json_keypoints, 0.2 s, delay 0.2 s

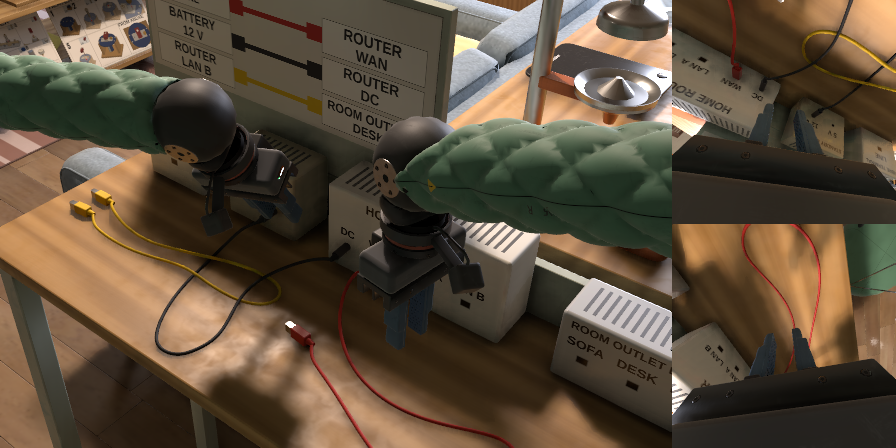R 641 -55 112, 0 0 -100, -99 16 0, 24. L 710 186 123, 55 -6 -83, -17 97 -18, 30. Base. Camera 89 -380 721, 64 49 -60, 61 -79 1
{"right": {"points": [640.9, -54.6, 232.1, 662.6, -58.5, 112.1, 619.4, -51.3, 112.1]}, "left": {"points": [644.0, 192.9, 222.8, 705.5, 209.7, 118.1, 714.0, 161.5, 127.2]}, "base": [0.0, 0.0, 0.000]}

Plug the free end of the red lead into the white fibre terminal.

{"right": {"points": [644.5, 43.7, 217.8, 666.5, 39.9, 97.9, 623.3, 47.1, 97.8]}, "left": {"points": [607.8, 308.0, 248.2, 671.2, 317.5, 143.7, 687.3, 273.8, 161.4]}, "base": [0.0, -0.1, -0.001]}
